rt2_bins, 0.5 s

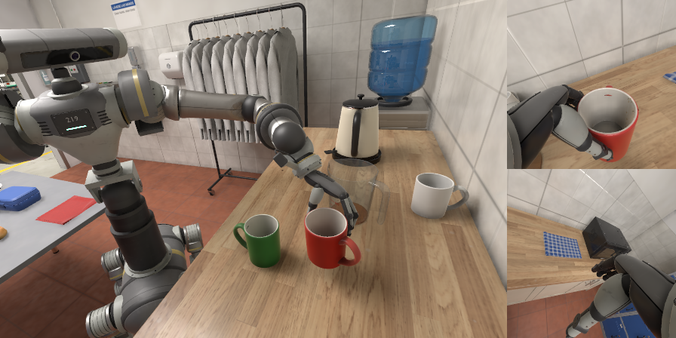R 432 14 500, 0 0 -100, 100 0 0, 81, tips 13 -10 103, 18 89 104, 3 90 105, -11 90 102, -24 88 86. L 625 482 111, 34 -30 -89, -69 -72 -2, 62, tips 11 1 105, 18 -77 106, 3 -71 105, -10 -70 102, -23 -72 92. Camera 950 239 462, -85 26 -46, 35 93 -12

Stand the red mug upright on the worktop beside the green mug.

0 128 128 128 128 128 128 0 128 128 128 128 128 128 128 128 128 128 128 128 128 128 128 128 126 96 128 128 128 104 129 128 128 128 128 128 128 128 128 128 128 128 128 128 128
